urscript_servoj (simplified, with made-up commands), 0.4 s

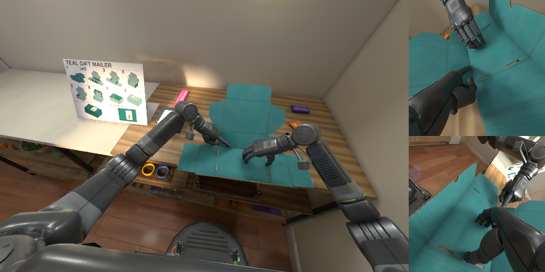R joints 29 38 -25 102 77 -86 -53, 414 -181 816, 1 1 -100, 7 100 1, 73, tips 16 1 124, 21 89 125, 4 89 125, -12 91 121, -27 92 108. L joints 48 16 -43 82 62 -82 -41, 489 32 810, -1 8 -100, -12 99 8, 0, tips 26 -83 88, 27 -140 101, 5 -40 64, -10 -38 59, -17 -28 70. Torso joints 281. Base. Head 6 48. Camera 92 8 1366, 63 7 -77, 10 -99 -1
right: servoj([0.5069, 0.6552, -0.4419, 1.7772, 1.3369, -1.4945, -0.9323])
right: rq_move(62)
right: set_thumb([0.016, 0.001, 0.124])
right: set_index([0.021, 0.089, 0.125])
right: set_middle([0.004, 0.089, 0.125])
right: set_ring([-0.012, 0.091, 0.121])
right: set_little([-0.027, 0.092, 0.108])
left: servoj([0.8301, 0.2777, -0.7576, 1.4250, 1.0884, -1.4309, -0.7237])
left: rq_move(255)
left: set_thumb([0.026, -0.083, 0.088])
left: set_index([0.027, -0.140, 0.101])
left: set_middle([0.005, -0.040, 0.064])
left: set_ring([-0.010, -0.038, 0.059])
left: set_little([-0.017, -0.028, 0.070])
set_torso([0.281])
set_base([0.000, 0.000, 0.0000])
set_head([0.1043, 0.8380])

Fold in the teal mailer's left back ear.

right: servoj([0.4909, 0.6526, -0.4459, 1.7583, 1.3331, -1.4824, -0.9547])
right: rq_move(67)
right: set_thumb([0.015, 0.004, 0.124])
right: set_index([0.021, 0.089, 0.126])
right: set_middle([0.004, 0.090, 0.125])
right: set_little([-0.027, 0.093, 0.108])
left: servoj([0.8029, 0.4279, -0.6802, 1.5216, 1.1750, -1.4849, -0.7692])
left: set_thumb([0.027, -0.083, 0.087])
left: set_index([0.026, -0.149, 0.090])
left: set_ring([-0.010, -0.037, 0.059])
left: set_little([-0.017, -0.031, 0.063])
